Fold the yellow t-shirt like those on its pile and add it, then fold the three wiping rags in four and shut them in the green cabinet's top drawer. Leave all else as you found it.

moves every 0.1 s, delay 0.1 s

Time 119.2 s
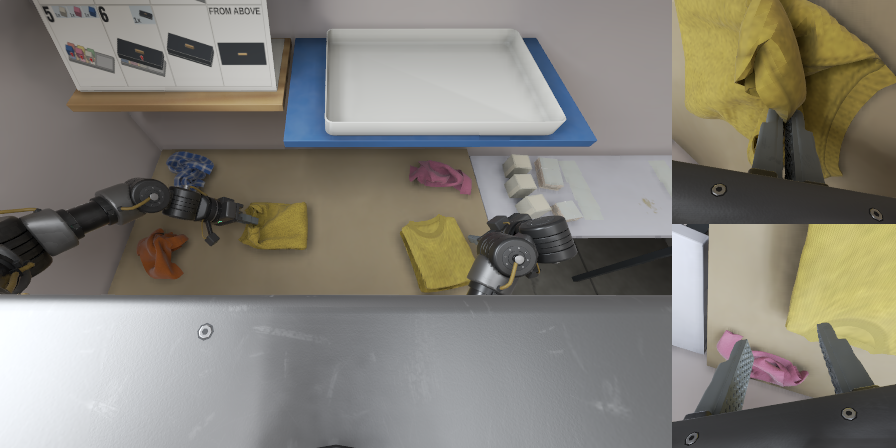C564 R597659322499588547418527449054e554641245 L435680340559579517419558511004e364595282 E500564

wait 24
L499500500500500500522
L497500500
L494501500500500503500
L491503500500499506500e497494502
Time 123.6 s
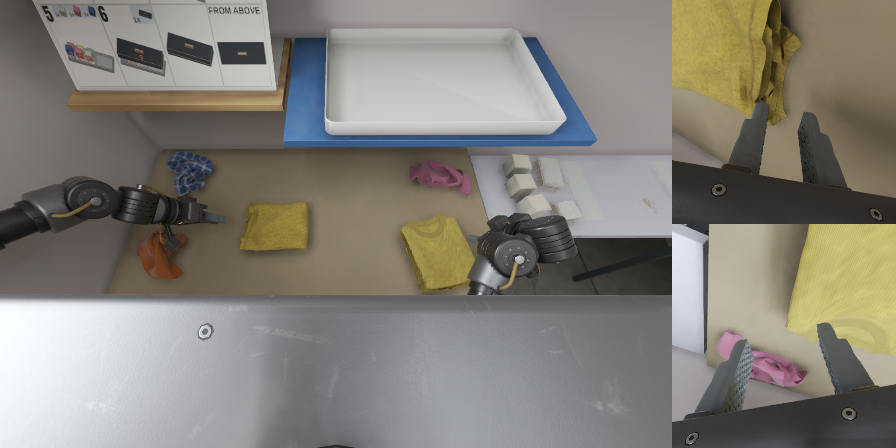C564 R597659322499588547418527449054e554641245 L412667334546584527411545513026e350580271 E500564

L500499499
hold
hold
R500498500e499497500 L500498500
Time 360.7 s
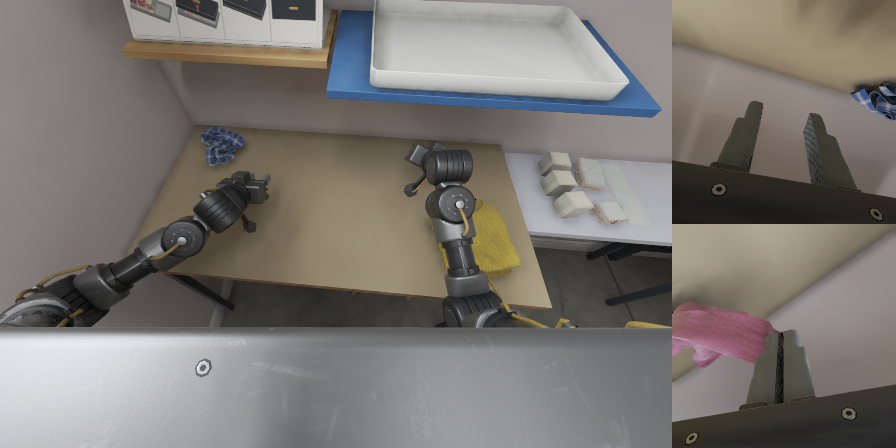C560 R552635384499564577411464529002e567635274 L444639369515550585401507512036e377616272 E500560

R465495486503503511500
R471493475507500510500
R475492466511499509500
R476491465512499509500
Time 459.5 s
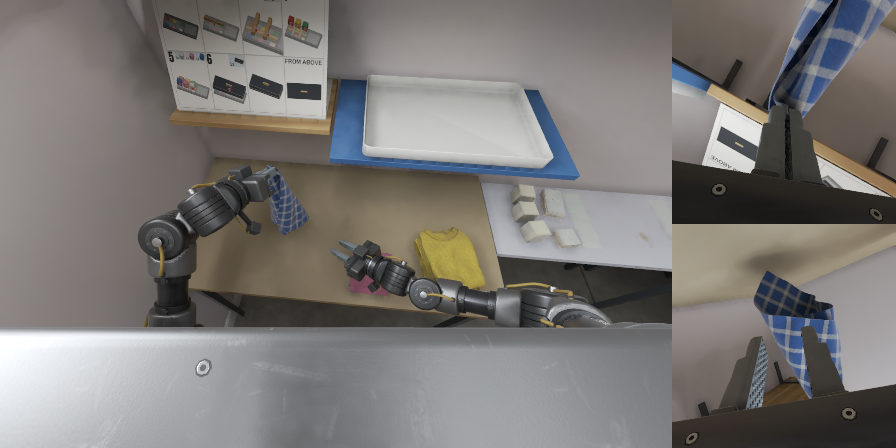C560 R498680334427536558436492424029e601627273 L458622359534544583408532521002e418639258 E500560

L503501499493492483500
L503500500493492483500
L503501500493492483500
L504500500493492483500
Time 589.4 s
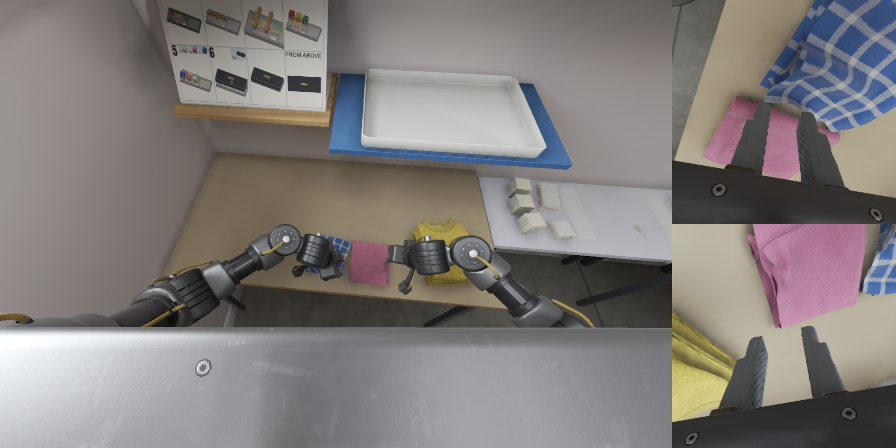C560 R544684327486591538402481510030e605630259 L498698326526595519473488595024e423632280 E500560

L498490505499480498500
L498491504498480498500
L498490505498481499500
L498490504498481499500
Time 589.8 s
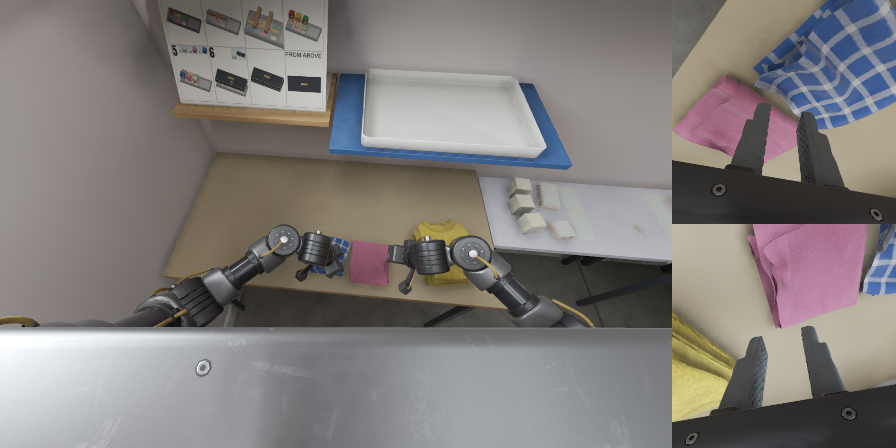C560 R544684327486591538402481510030e605630259 L498695327523594523451491587024e424634277 E500560

L499492505499481499500
L501496504499480498500
L501499504500481498500
L501501503500481499500
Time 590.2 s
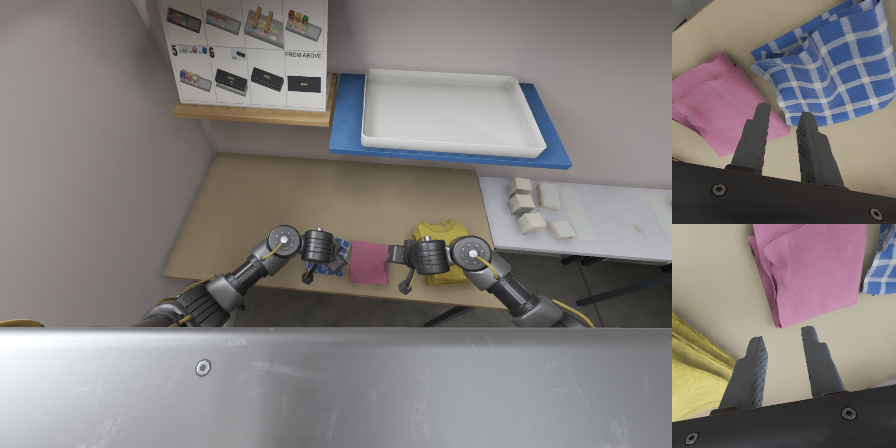C560 R544684327486591538402481510030e605630259 L497692329518595527429494570024e428636273 E500560

L501501503500481499500
L502501503499481499500
L502501503500481498500
L501501503500482498500
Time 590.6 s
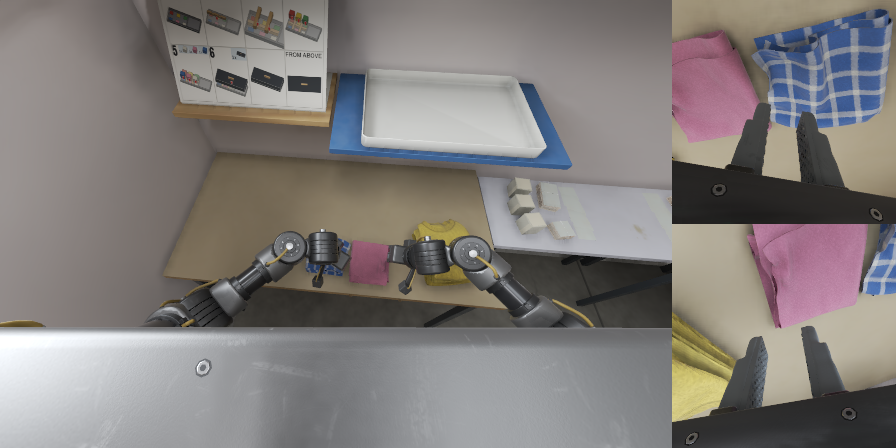C560 R544684327486591538402481510030e605630259 L498692330513595530414496550024e429636272 E500560

L501501504500482498500
L501501503499481499500
L501501503499481499500
L502501502500481499500
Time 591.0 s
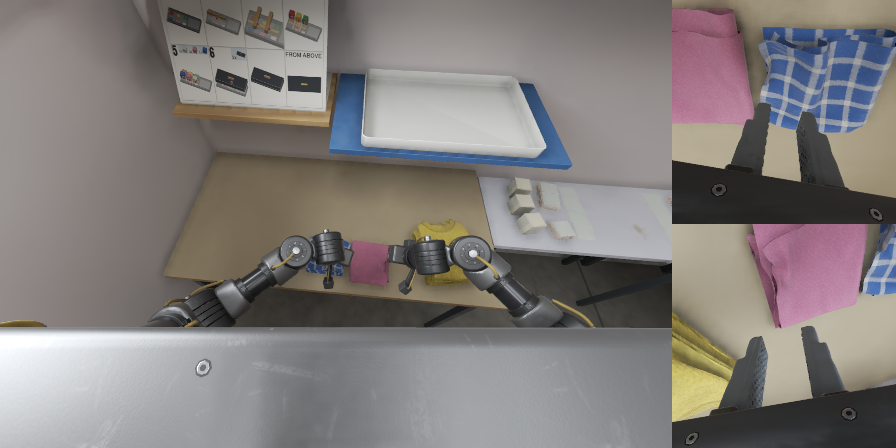C560 R544684327486591538402481510030e605630259 L498693332508595532405497531024e431636272 E500560

L501501502500485499500
L501500501500492499500
hold
hold
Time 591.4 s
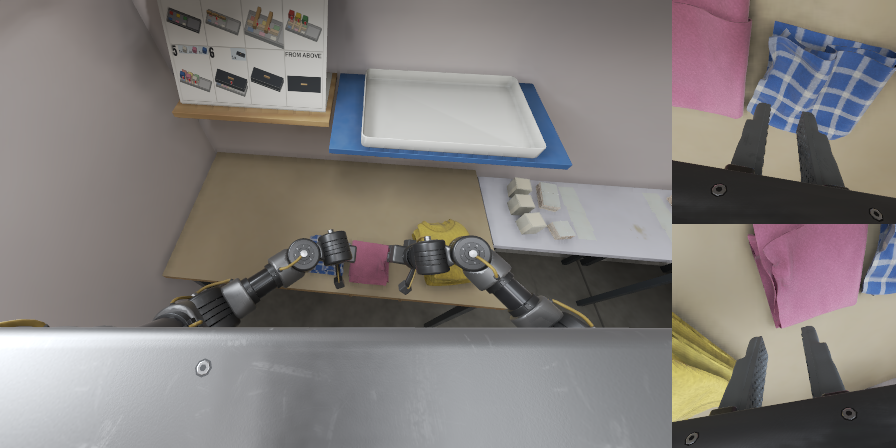C560 R544684327486591538402481510030e605630259 L499693332503595532401499512024e433636273 E500560

hold
L502511503500499502518
L503523505501499504500
L505530507501499506500
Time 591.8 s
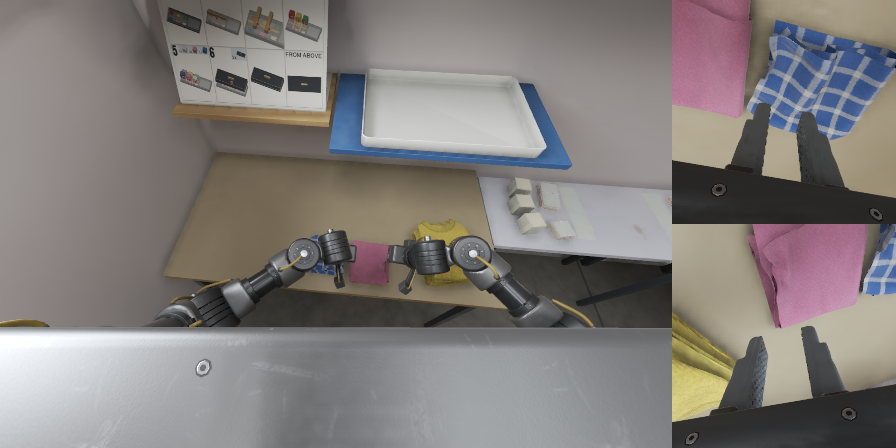C560 R544684327486591538402481510030e605630260 L499695333501595532401498511033e434635275 E500560

L504530507501499506500
L503524506
L501519503
L500515501
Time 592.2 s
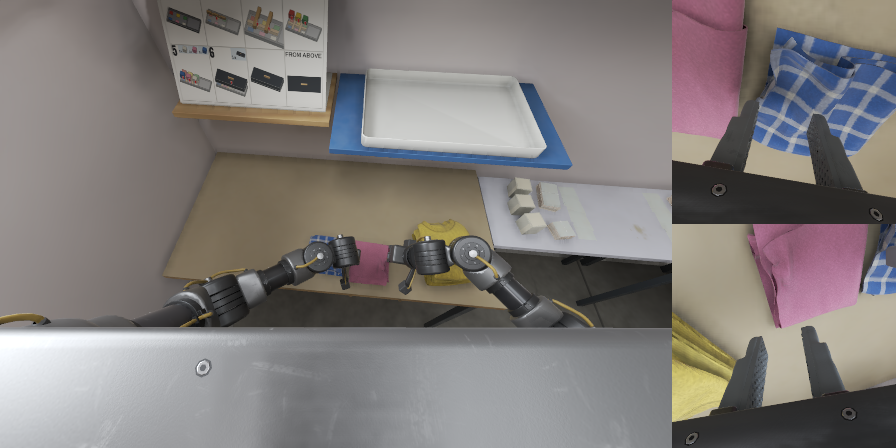C560 R544684327486591538402481510030e605630259 L500706335495594533401491510042e439632280 E500560

L499514501e504497505
L500512501
L500510501
L500509500
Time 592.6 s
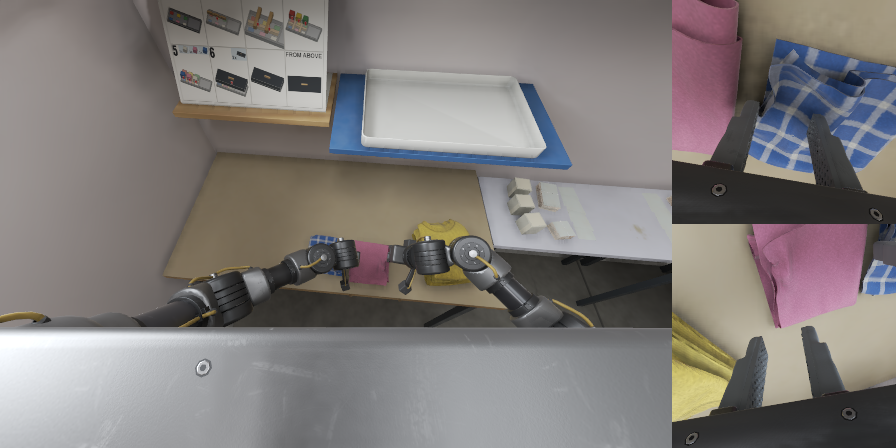C560 R544684327486591538402481510030e605630259 L500711336495594533401491510042e441632281 E500560

L500507500
hold
L500502500
hold
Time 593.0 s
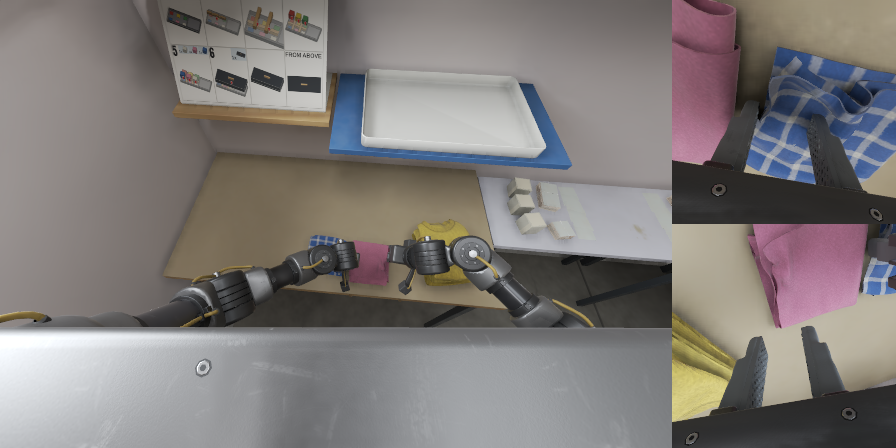C560 R544684327486591538402481510030e605630260 L500713336495594533401492510042e441631282 E500560

hold
L498502500500500500497
L496502500
L494502500
L493501500
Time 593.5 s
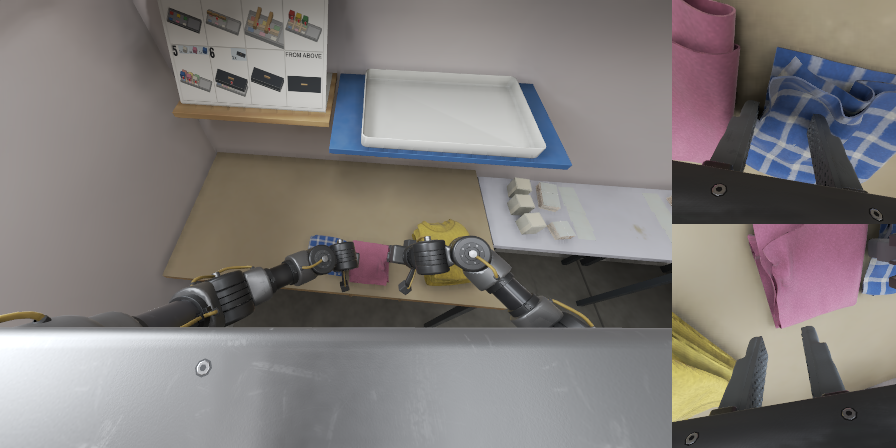C560 R544685327486591538402481510030e605630260 L500713336496594534401492510040e441632281 E500560

L492501500500500501497
L493501501
L493501501500500501497
L493501501
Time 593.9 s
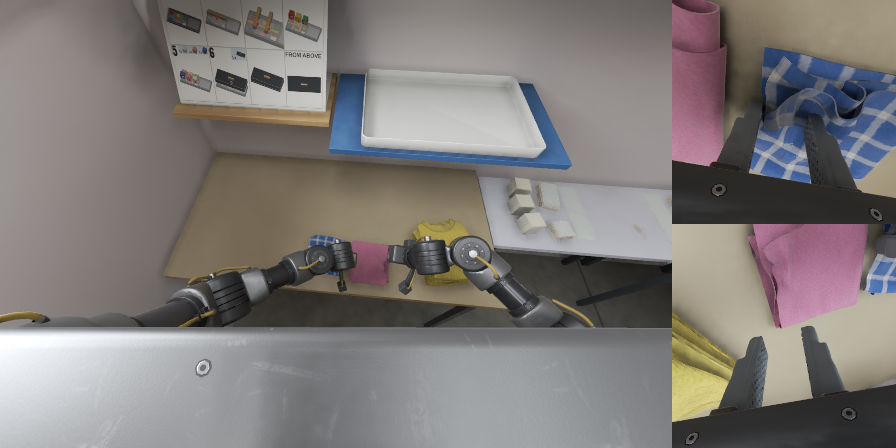C560 R544684327486591538402481510030e605630259 L498713336496594534401492510036e439632281 E500560

L494501501500500500497
L494501501
L496501500500500500497
hold
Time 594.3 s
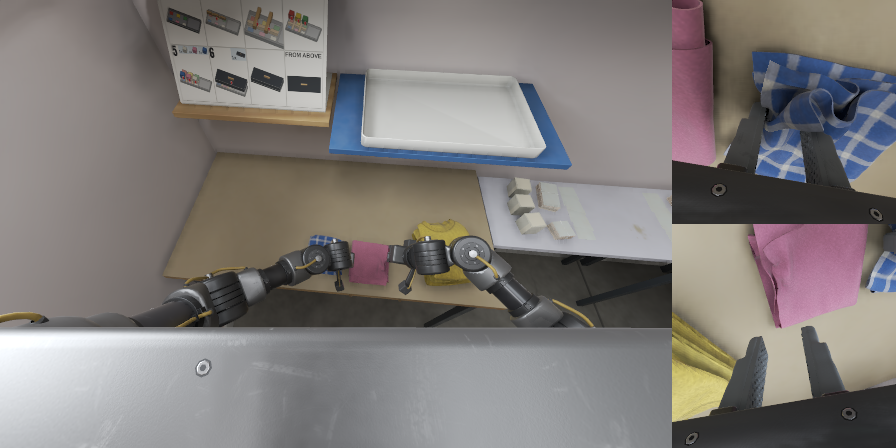C560 R544684327486591538402481510030e605630259 L496713336496594534401492510030e437632281 E500560

L499501500500500500497
hold
L500501500499500500497
hold
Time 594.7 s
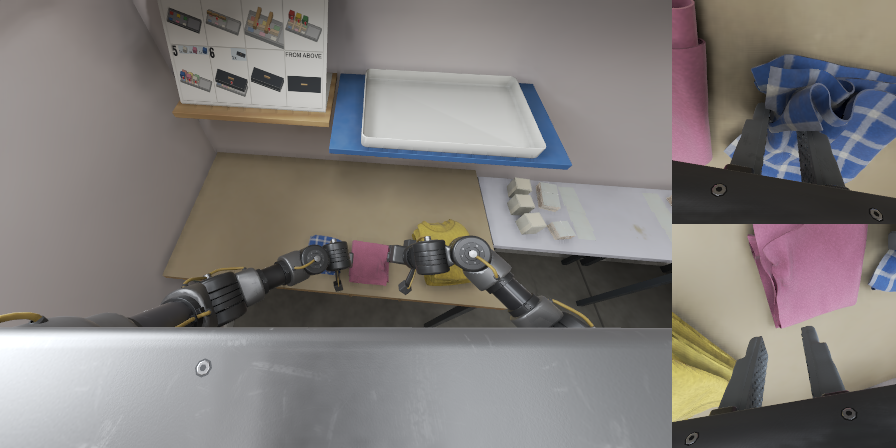C560 R544684327486591538402481510030e605630260 L496713336495594534401492510024e436632281 E500560

L500501500500500500497
hold
L500501500500500500497
hold
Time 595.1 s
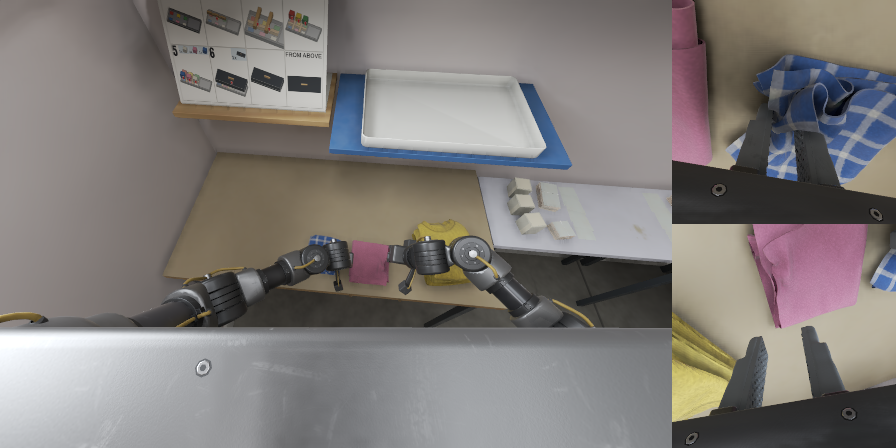C560 R544684327486591538402481510030e605630260 L496713336495594533401491510017e437632281 E500560

L500502500500499500497
hold
L500501500500500500497
hold
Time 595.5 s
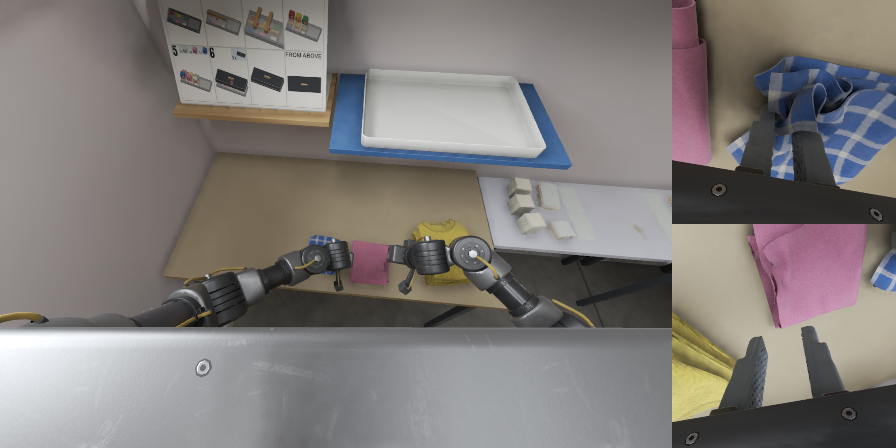C560 R544684327486591538402481510030e605630260 L496713336495594534401491510014e437632281 E500560

L500502501500500500493
L500502500500500500493
L499502500
hold
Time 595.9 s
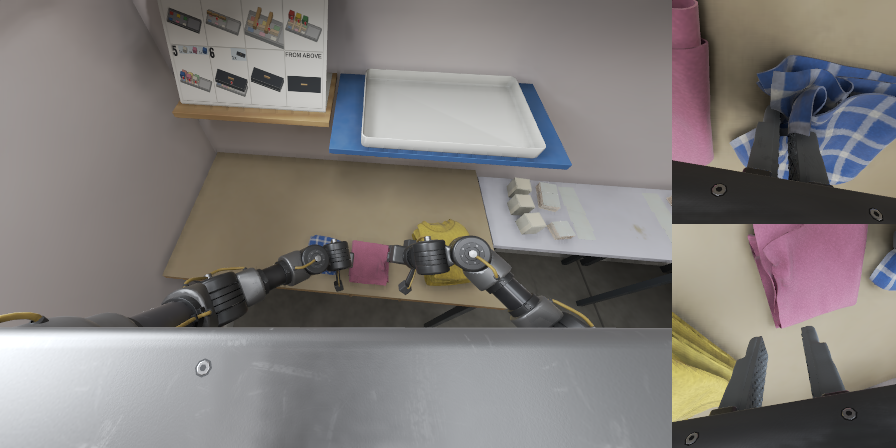C560 R544684327486591538402481510030e605630260 L496713336495594534401491510009e437632281 E500560

hold
R498507503500500499518 L498496501
R497514505499500498500 L497491501
R496519506498499497500 L497486501
R496518506498500497500 L497484500
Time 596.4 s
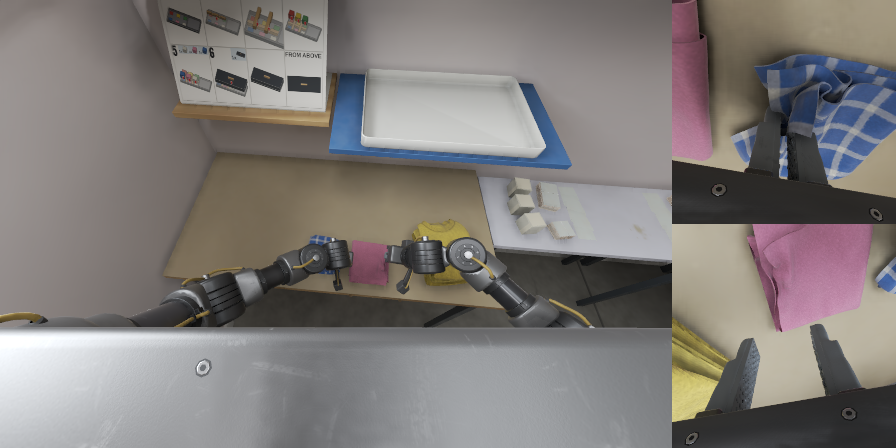C560 R543689329488592537402483510048e604630261 L495710336495594533401491510008e435632280 E500560

R496518506498500497500 L497484500
R496519506499500497500 L497484500
R496519506499500497500 L496483500
R496519506499500498500 L495483501
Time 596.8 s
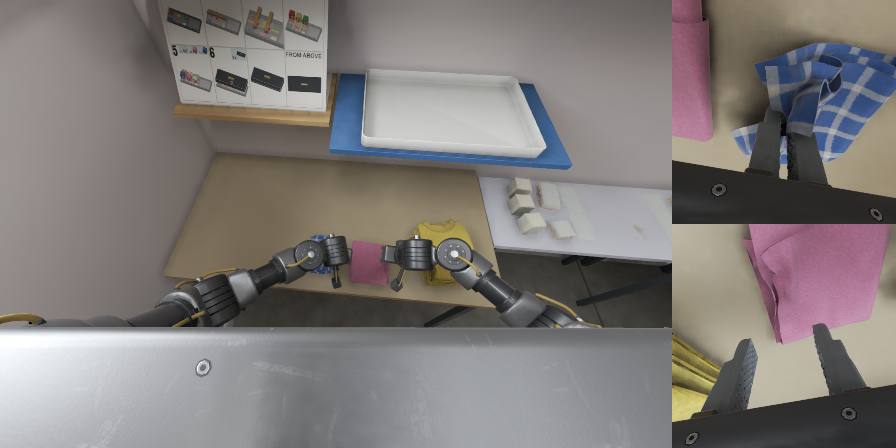C560 R542695331491593536401487510048e601631263 L494705336495594533401491510007e433633279 E500560

R496518506499500498500 L493483501
R496518506499500498500 L493483501
R496519506499500498500 L492482501
R496517506 L493483500
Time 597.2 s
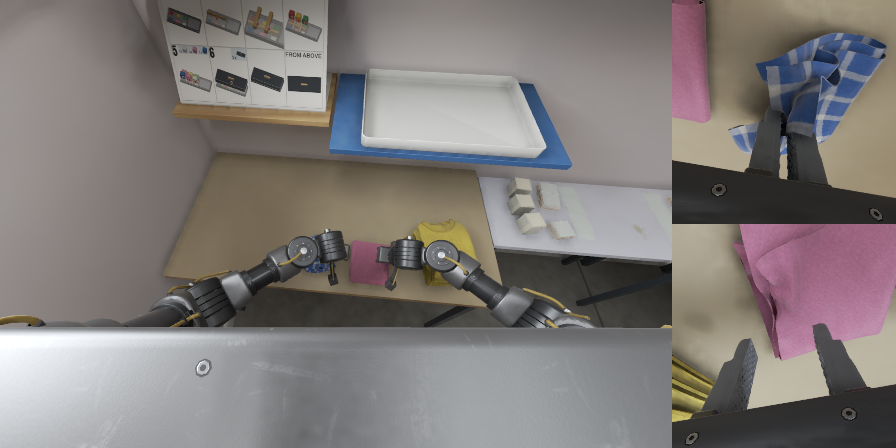C560 R540703333494594534401490510048e598631267 L491697337495594533401491510007e430634277 E500560

R497511504499500499500 L495489500
hold
hold
hold
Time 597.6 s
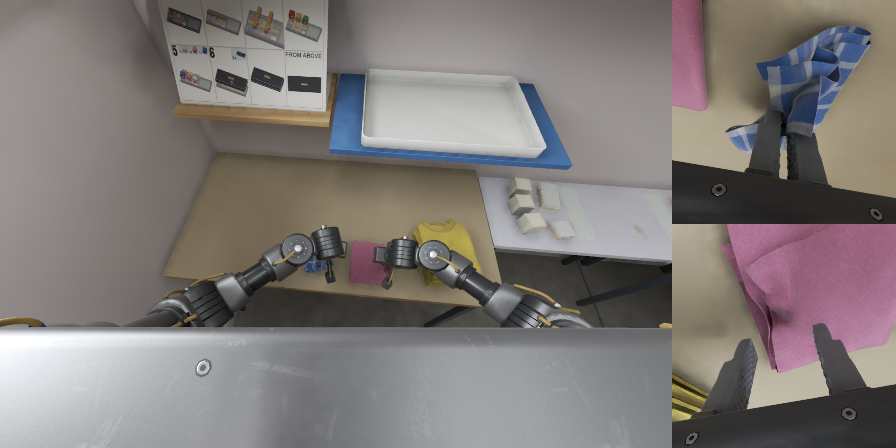C560 R539706334495594533401491510048e596631268 L490695337495594533401491510007e429634276 E500560

hold
R500506500 L496489500502500500500
R500511500500501500500 L491479501504501499500
R500515500500502500500 L486472501506502499500
R500513499 L486473501506502499500
